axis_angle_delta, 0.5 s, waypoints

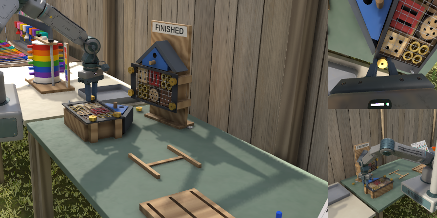R 477 386 95, -1 0 -100, -81 -59 0, 27. Base. Camera 120 -1332 597, 36 88 -30, 93 -37 3

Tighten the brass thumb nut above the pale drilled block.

position: 0.0 0.0 0.2; rotation: 0.01 -0.01 -1.00 66.4; gripper: 1.7
